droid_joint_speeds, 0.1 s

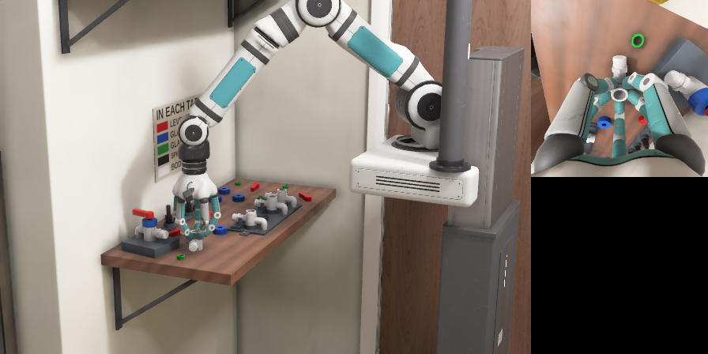R joints -34 42 98 0 40 65, 520 310 47, 0 -1 -100, 86 -51 0, 26, tips 0 -19 147, 20 -6 147, 12 16 148, -14 19 147, -21 -7 147. Torso joints 705. Base. Camera -485 1873 666, 45 -86 -25, -89 -46 0

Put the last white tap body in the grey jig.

[0.00, 0.00, 0.00, 0.00, 0.00, 0.00, 0.94, 0.000, -0.047, -0.007, -0.015, 0.005, -0.009, 0.022, 0.032, -0.006, 0.018, -0.011, -0.009, 0.014, 0.008, -0.009, 0.000, 0.000, 0.000, 0.00]
